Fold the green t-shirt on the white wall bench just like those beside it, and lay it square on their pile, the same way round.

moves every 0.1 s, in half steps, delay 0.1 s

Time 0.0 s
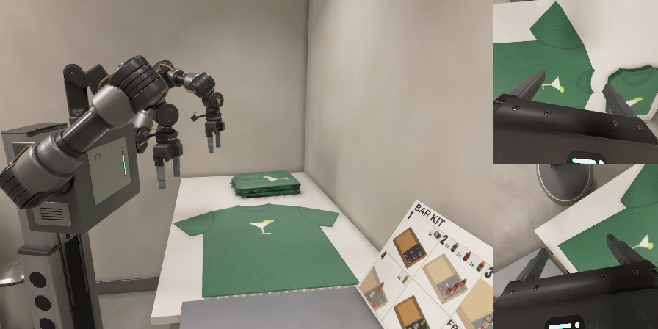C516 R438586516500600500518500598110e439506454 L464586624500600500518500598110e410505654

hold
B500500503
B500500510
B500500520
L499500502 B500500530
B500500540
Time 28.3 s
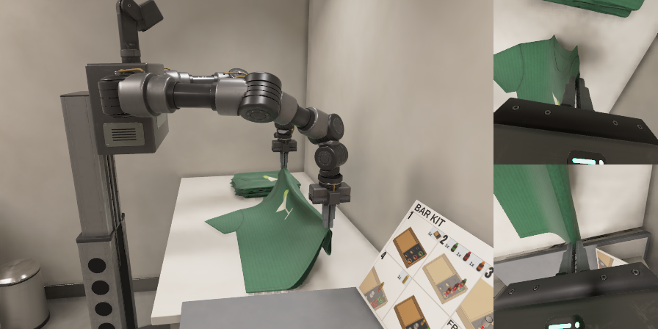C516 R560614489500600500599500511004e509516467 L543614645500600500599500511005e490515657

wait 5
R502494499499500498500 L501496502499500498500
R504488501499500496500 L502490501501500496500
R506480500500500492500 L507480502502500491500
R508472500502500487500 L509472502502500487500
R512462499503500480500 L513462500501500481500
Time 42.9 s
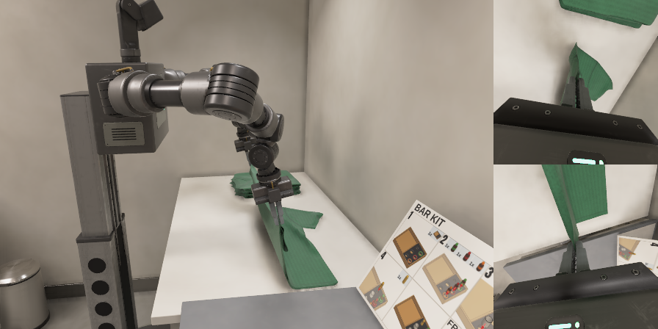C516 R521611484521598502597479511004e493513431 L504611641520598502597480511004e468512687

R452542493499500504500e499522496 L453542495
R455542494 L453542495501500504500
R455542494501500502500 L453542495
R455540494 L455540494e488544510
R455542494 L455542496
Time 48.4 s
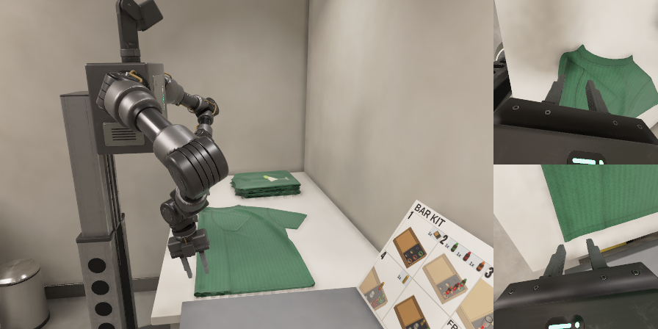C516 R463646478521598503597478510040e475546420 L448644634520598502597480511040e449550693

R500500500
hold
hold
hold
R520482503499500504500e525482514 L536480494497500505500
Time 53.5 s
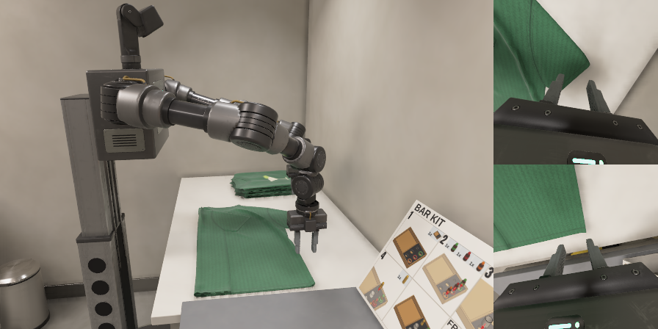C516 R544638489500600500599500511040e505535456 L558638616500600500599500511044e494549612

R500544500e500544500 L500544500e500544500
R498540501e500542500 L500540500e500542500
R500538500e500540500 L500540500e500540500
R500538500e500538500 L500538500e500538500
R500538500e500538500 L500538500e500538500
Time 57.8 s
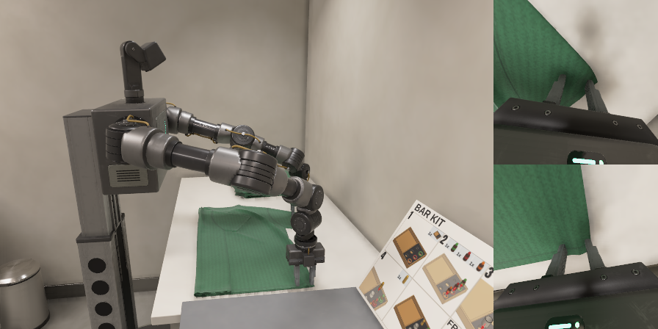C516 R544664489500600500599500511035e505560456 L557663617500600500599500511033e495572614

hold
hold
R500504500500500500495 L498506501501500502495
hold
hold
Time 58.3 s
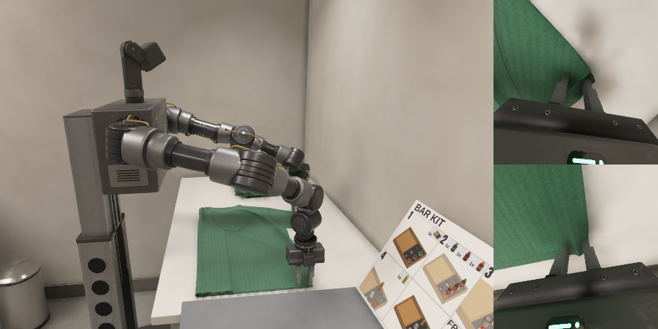C516 R544664489501600500599499511027e505560456 L557663617500600500599500511029e495572614

hold
R502504499501500502494 L498506501500500500495
hold
R500504500500500500500
hold
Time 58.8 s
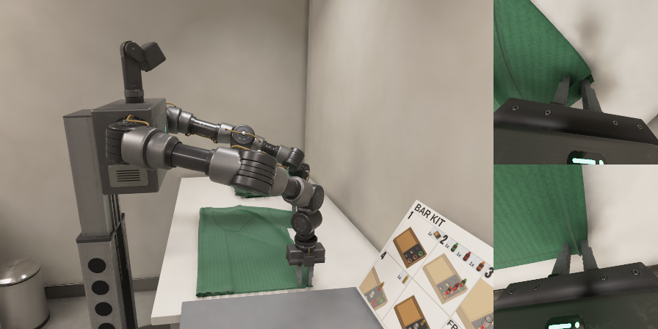C516 R544664489500600500599500511021e505561456 L557663617501600500599499511024e495572614

R500504500500500500497 L500506500501500502494
hold
L498506501500500500500
hold
hold
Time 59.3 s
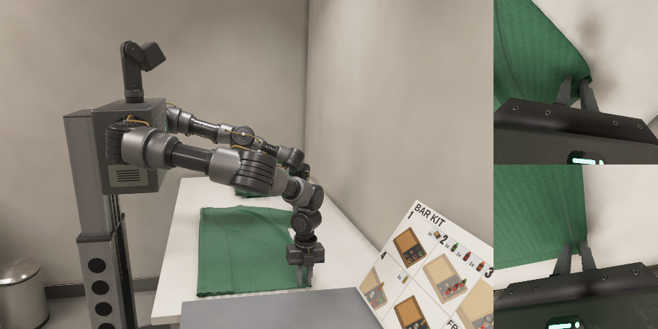C516 R544664489500600500599500511018e505560456 L557663617500600500599500511018e495572614

hold
R502504499500500500495 L500506500501500502495
hold
hold
hold
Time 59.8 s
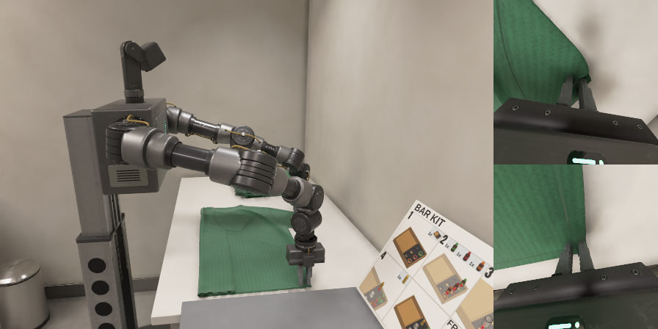C516 R544664489500600500599500511013e505560456 L557663617500600500599500511013e495573613

R500504500500500500493 L498506501500500500493
R500504500500500500493 L498506501500500500493
R500504500500500500495
hold
hold
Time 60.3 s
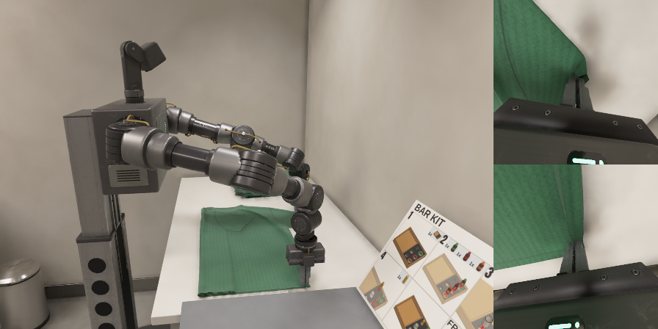C516 R544664489501600500599499511002e505560456 L557663617500600500599500511004e495572614

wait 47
R500500500 L498498501
R500496500 L498490499
R500492500 L498480501
R498488501 L496470501
R496484499 L492458500
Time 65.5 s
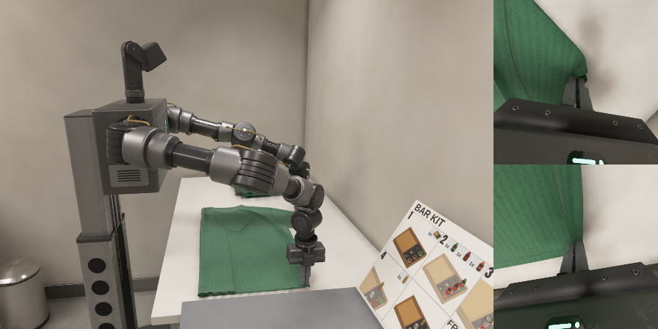C516 R544662489500600500599500511002e505559455 L557660617500600500599500511004e496568617

R496480499 L489450499
R494478500 L483444499
R492478500 L476442497e499432569
R489480499 L470442498
R487480498 L464446498
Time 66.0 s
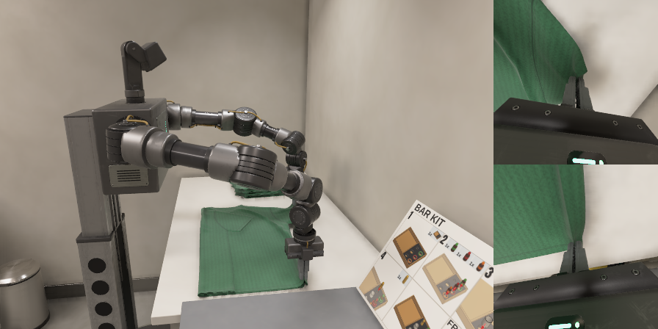C516 R542657489500600500599500511002e504556452 L552646616501600500599499511004e497552633

R485482498 L459450495500500500500
R485482498501500498500 L455450494499500498500
R483482499500500494500 L451454496499500496500
R480482497500500492500 L447458497500500494500
R479484500500500494500 L442464494500500494500
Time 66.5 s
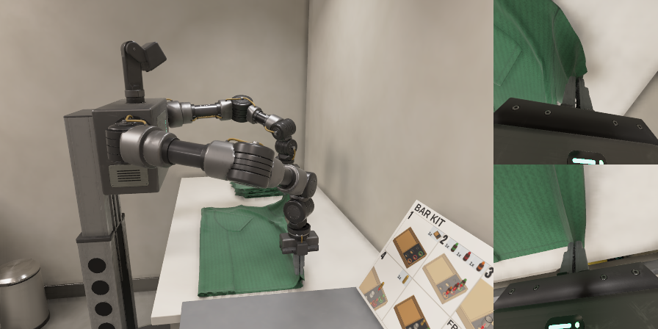C516 R538652488504600500599496511002e502553447 L541634615504600501599496511004e493542649

R479488498502500493500 L440468495500500494500
R479490498502500493500 L438472493500500494500
R476492497502502493500 L436476494500500494500e480476539
R476492497500500492500 L433482492500500494500
R474494497500500492500 L433488492501500496500e486476523
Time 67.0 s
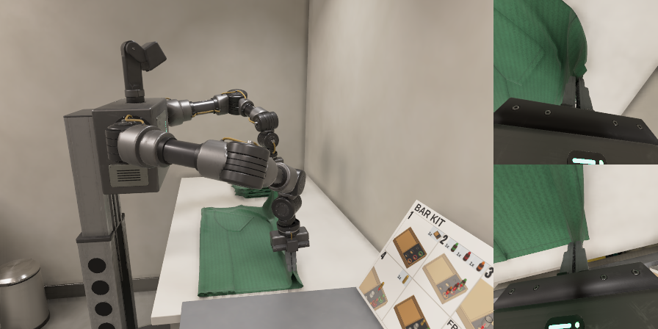C516 R532650487510599501599490511002e498551440 L524627613511599501599489511004e488536660

R477496498500500494500 L436492494501500496500e489472512
R479498498502500493500 L438494495501500496500e490474509
R482500497 L448498494501500496500e494490508
R484500496501500496500 L459502495501500496500e496502509
R491500498 L472504498e498502507
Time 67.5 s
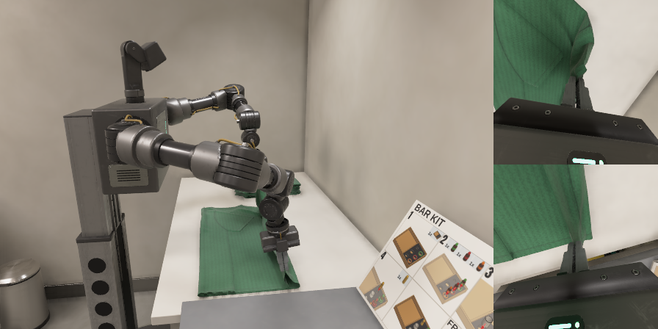C516 R527649487515599502598484511002e495551436 L510625611516599502598484511004e485532663

R494500500499500498500 L481502499
R498500501
hold
hold
hold
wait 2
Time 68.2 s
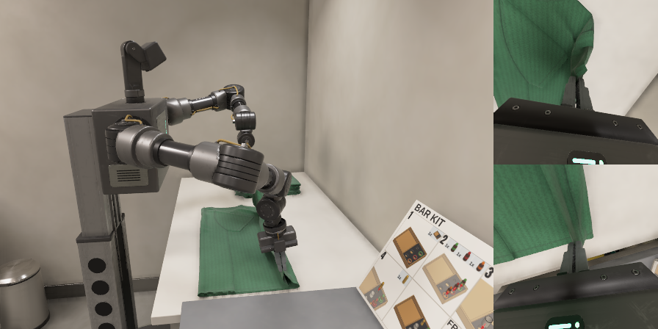C516 R526649487516599502598484511002e495552435 L508626611516599502598484511004e485532663

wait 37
R502500499 L506500500
R506500500501500502500 L513498502
R513500502499500504500 L526498503499500502500
R520500503499500504500 L538498503499500504500
R526502503500500506500 L552502506500500506500
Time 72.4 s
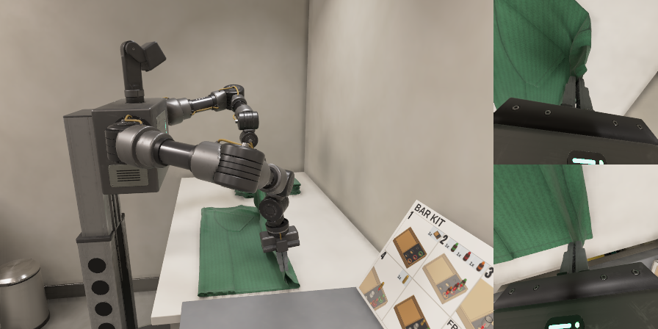C516 R529649487514599502598486511002e496551437 L513625612514599502598486511004e486532663

R528504502498500509500 L560504505500500506500
R530506504498500509500 L564508506500500506500
R530508504498500509500 L564512506500500506500
R528512504498500509500 L562516507499500504500
R526516503498500509500 L560520507499500504500e517512466
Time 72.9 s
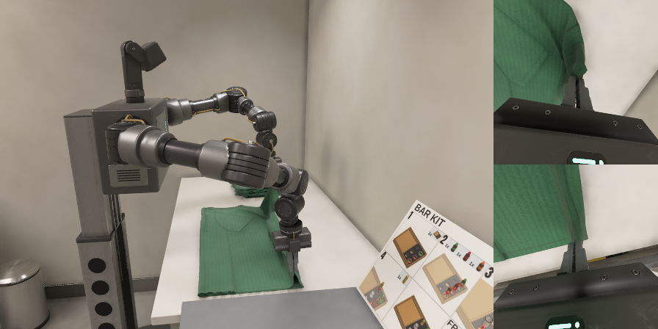C516 R536651488505600501599495511002e501552445 L529628613508600501599492511004e489535657

R523518502500500508500 L558524506500500506500e519514459
R521520502500500506500 L556528507500500506500e520520455
R521520500499500504500 L554532505500500506500
R518522503 L551536504499500504500
R515524502 L547538505499500504500
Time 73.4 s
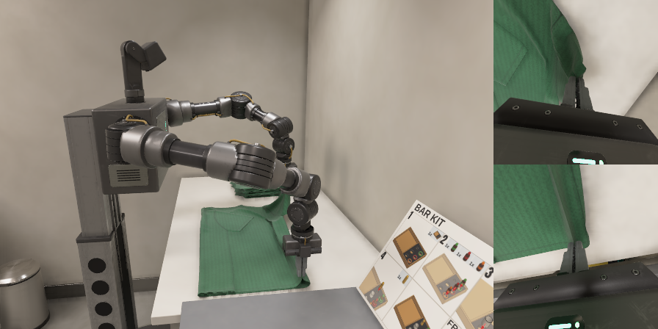C516 R542656488500600500599500511002e504556452 L543636615502600500599498511004e494541645

R511526503 L541540505
R509522502 L535538504
R504520501 L528534502500500500500
R502514499 L519524501
R502508499500500500528 L511516501
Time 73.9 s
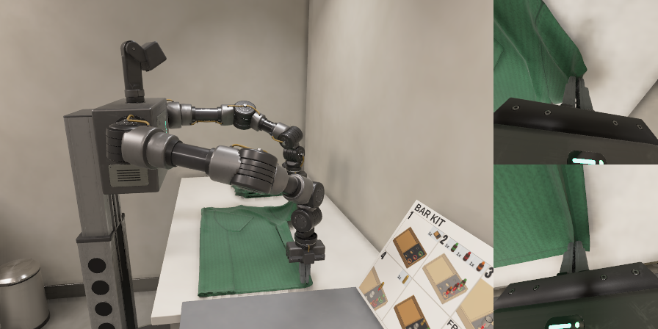C516 R544662489500600500599500511002e504560455 L552645616500600500599500511004e497551633

R502502501
R504498501500500500540 L500502500
R506494500500500500535
R507492502500500500530
R507490504
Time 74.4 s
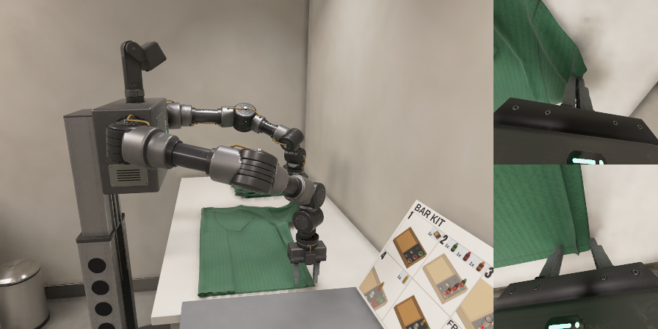C516 R545662489500600500599500511065e505560456 L552646616500600500599500511004e497552632

R509486504
R507484504
R505486503
hold
hold
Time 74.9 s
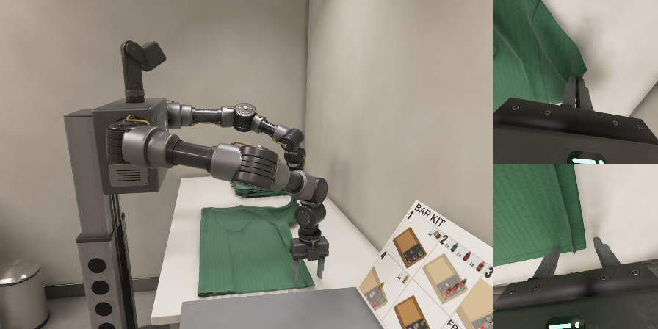C516 R547659490500600500599500511066e505558457 L552646616500600500599500511004e497552632

R500500500
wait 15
R498502501
R498504501
R496510499
R496512499501500502500
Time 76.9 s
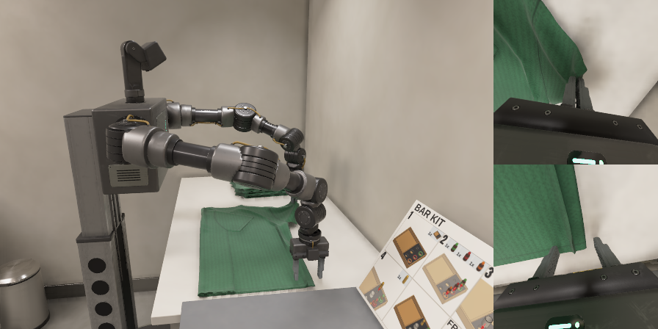C516 R547659490500600500599500511066e505558457 L552646616500600500599500511004e497552632

R495514497
R496514499499500502500
R496514499
R496512499501500502496
R496510499
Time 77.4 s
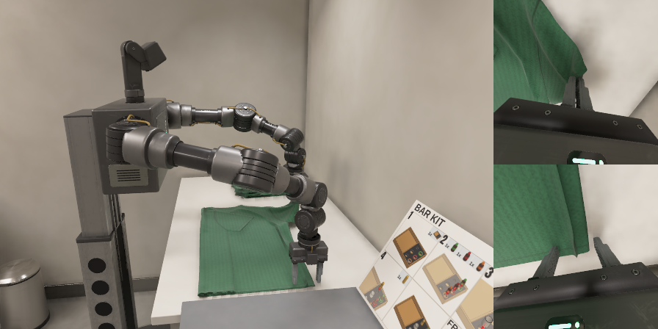C516 R545663489498600500599502511066e505561458 L552646616500600500599500511004e497552632

R496508499
hold
hold
hold
hold
hold
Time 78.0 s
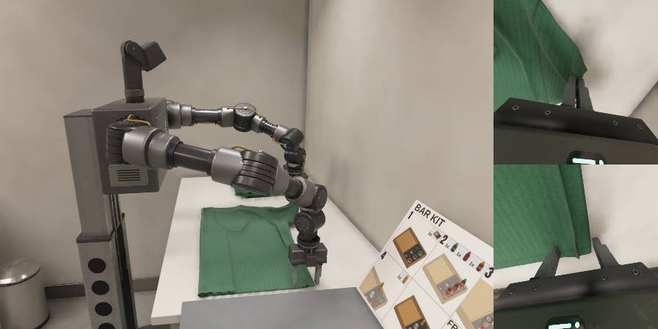C516 R545664489497600500599503511062e505561458 L552646616500600500599500511004e497552632

R500504500500500500495
hold
hold
hold
R500504500499500498494
hold
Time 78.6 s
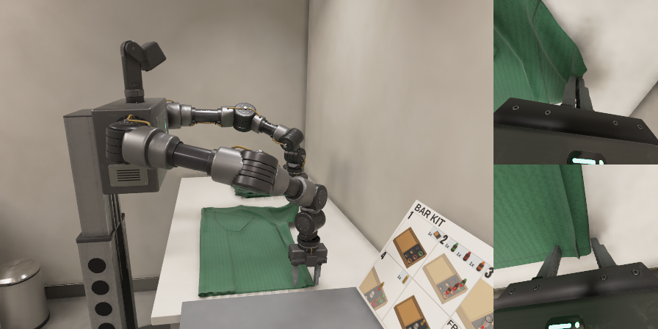C516 R545664489497600500599503511051e505561459 L552646616500600500599500511004e497552632

hold
hold
R500504500500500500495
hold
R502504499
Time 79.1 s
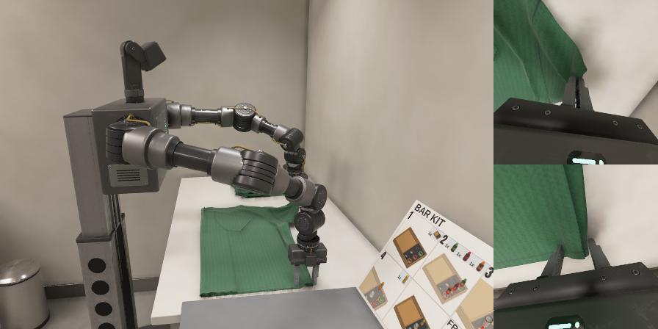C516 R545664489497600499599503511046e505561459 L552646616500600500599500511004e497552632

hold
R502504499502500499495
hold
hold
R500504500499500498500
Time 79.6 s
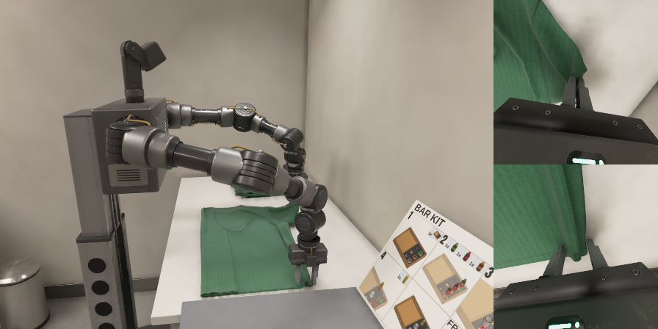C516 R545664489497600500599503511041e505561459 L552646616500600500599500511004e497552632

R500504500499500498495
hold
hold
hold
R502504499500500500495
hold
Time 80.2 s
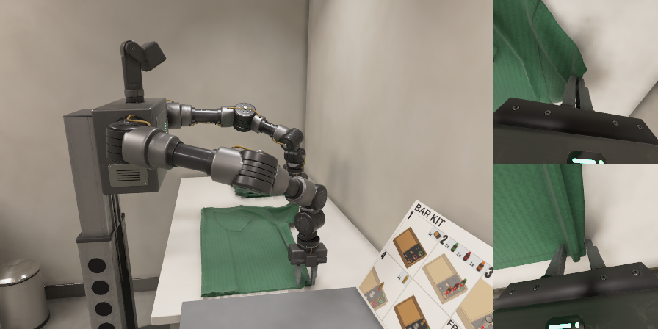C516 R545664489497600500599503511032e505561459 L552646616500600500599500511004e497552632

hold
hold
R500504500499500498494
hold
hold
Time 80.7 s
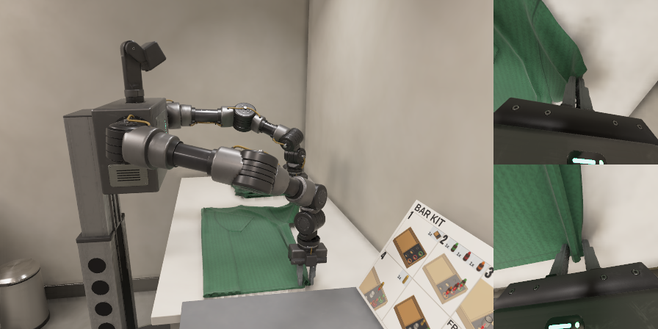C516 R545664489497600499599503511026e506561459 L552646616500600500599500511004e497552632

hold
R502504499502500499495
hold
hold
hold
R500504500500500500495
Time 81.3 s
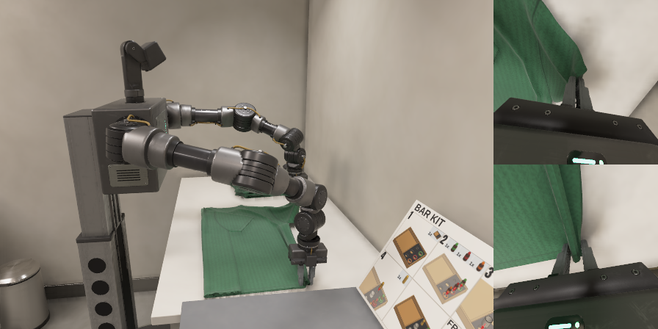C516 R545664489497600500599503511021e505561458 L552646616500600500599500511004e497552632

hold
hold
hold
R500504500499500498496
hold
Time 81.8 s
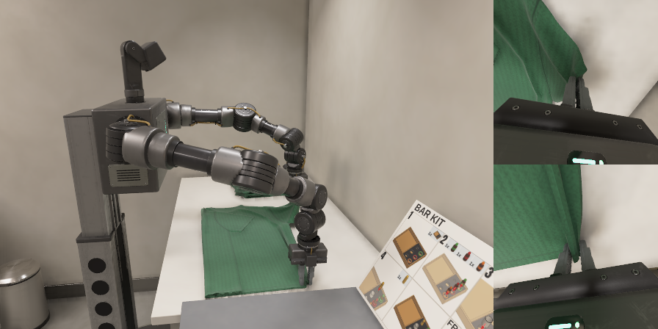C516 R545664489497600500599503511012e505561459 L552646616500600500599500511004e497552632

hold
hold
R502504499500500500494
R502504499500500500494
hold
hold
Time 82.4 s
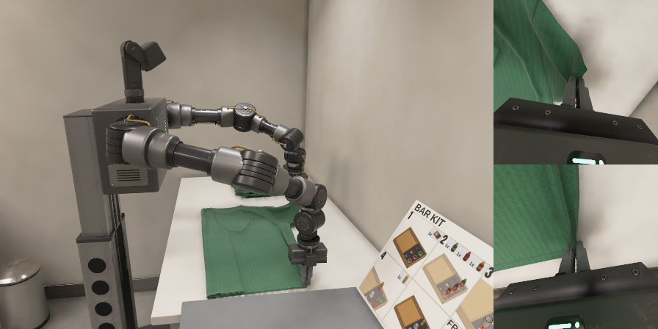C516 R545664489498600500599503511005e505561459 L552646616500600500599500511004e497552632

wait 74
R499500498501500498500 L500496500
R500496500501500496500 L498490501
R500492500501502496500 L494484500
R498490501 L487480498
R498486499499500498500 L481476499
R496484499 L477470498
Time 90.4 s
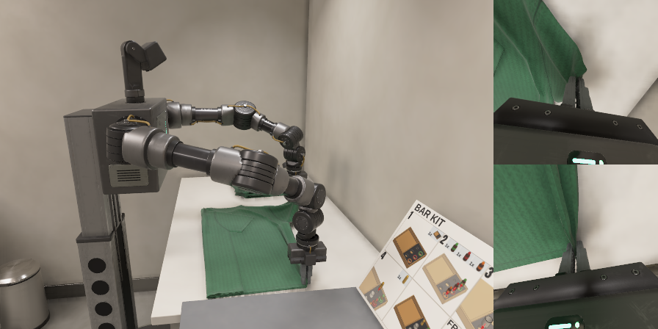C516 R545663489500600500599500511005e505560456 L551643616500600500599500511004e497549635

R496482499 L470466496499500498500
R493482498 L463464494501500496500
R491482498 L459462495501500496500
R489484499 L455464494501500496500
R489484499501500498500 L453468495500500494500e482470545
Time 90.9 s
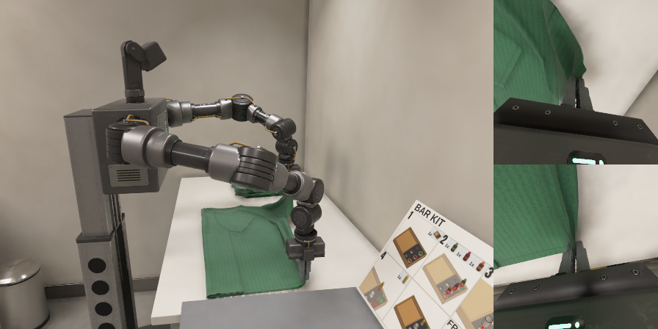C516 R543658489500600500599500511005e504557453 L542633615504600500599496511004e493540648

R489484499501500496500 L450474494500500494500e483472536
R487486498500500494500 L448476492501500496500
R487488498500500494500 L448478492501500496500
R484490496502500493500 L446482493501500496500
R485492498502500493500 L446486493500500494500
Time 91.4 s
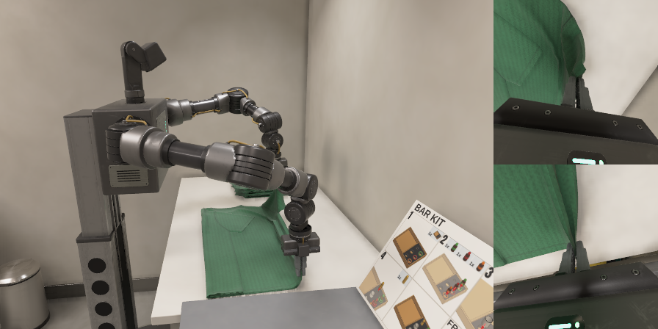C516 R540654488505600501599495511005e502555447 L529627613509600501599491511004e489534657

R484492496500500492500 L444488493
R485492498500500492500e490490480 L443490492501500496500
R485494498502500493500e490488480 L443496492500500494500
R484496496502500493500e491496484 L441500492500500494500
R482498497500500494500 L444504493501500496500
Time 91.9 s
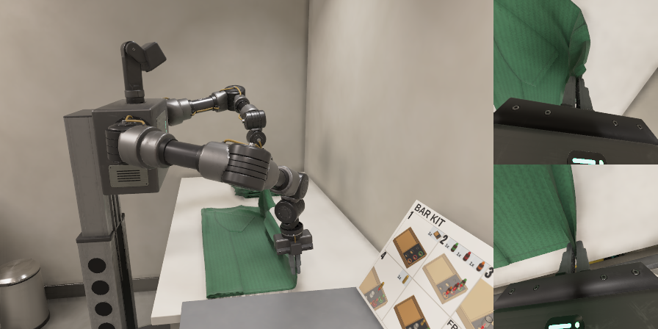C516 R536653488512599502599488511005e499553442 L514625611515599502598485511004e486533662

R482500497500500494500 L444506493501500496500
R485502498500500494500 L443512492501500496500
R485500498500500492500 L445514491500500494500e506492486
R485502498502500491500 L448516492500500494500e509484474
R485502498502500493500 L448518494501500496500e511492474
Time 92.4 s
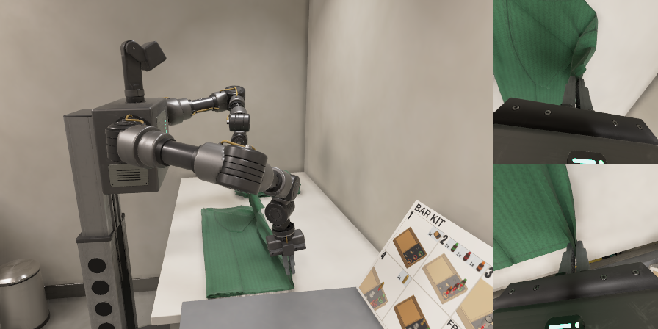C516 R532653487518598502598482511005e496554437 L500627609520598502597480511004e487532660

R486504496500500494500 L450522492501500496500
R487504498500500494500 L452524493500500494500
R487508500500500494500 L455528494
R487508500502500493500 L457532496501500496500
R489508497502500493500 L461534495500500494500e523524443
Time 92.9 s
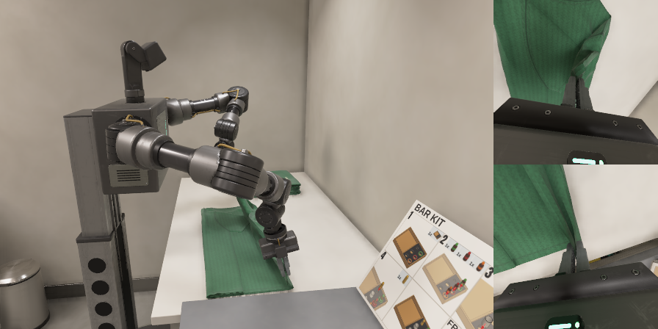C516 R528654487524597503597476510005e494555434 L487634607525597503596475511004e491537652

R488508495500500494500 L462538492500500494500e525520430
R489510499500500494500 L465538494500500494500e522528433
R491512498500500494500 L468540497503502495500
R493512498500500494500 L473542500502500493500
R494510500500500492500 L476546497500500494500e514548433
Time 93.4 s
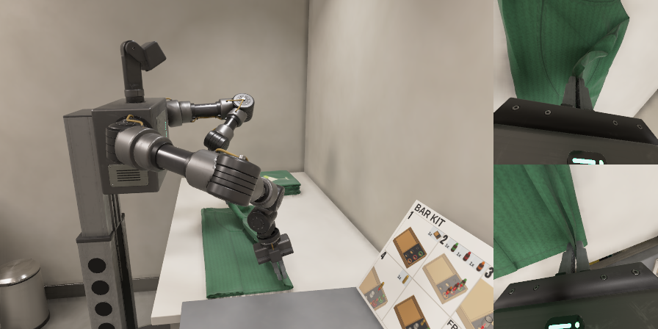C516 R526657486529596503595470510005e492558432 L478644606530595504595470510004e497546635

R494510500502500491500 L480546495500500494500e508542429
R494512500502500493500 L484544496500500494500e504542436
R496512499500500494500 L489540499501500496500
R498510501500500494500 L490538501501500496500
R499506502 L494532502501500496500
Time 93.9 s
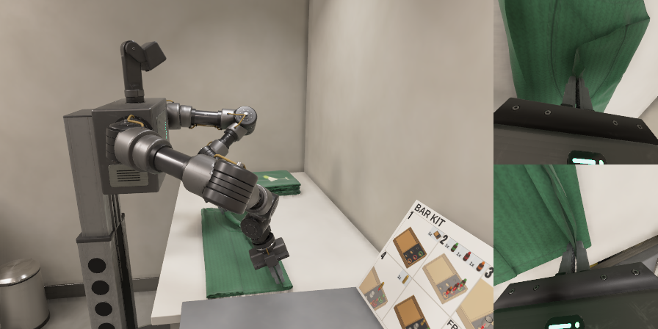C516 R525659486535593504593464510005e490561430 L474655605535594504593465511004e498558622

R500506500501500498500 L498524501
L500516500501500498500
R500502500499500498500 L500512500
R500500500
hold
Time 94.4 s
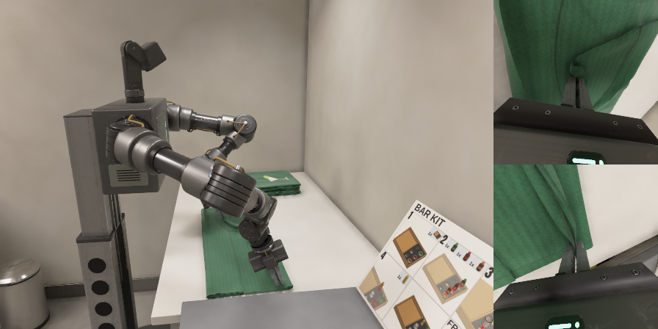C516 R524661486537593504592463510005e490562430 L474660605537593504592463510004e497563621

hold
hold
R496498499501500502517 L496498499501500502518
R491496498499500504539 L489496499499500504540
R487494500500500506500 L485494498498500507500
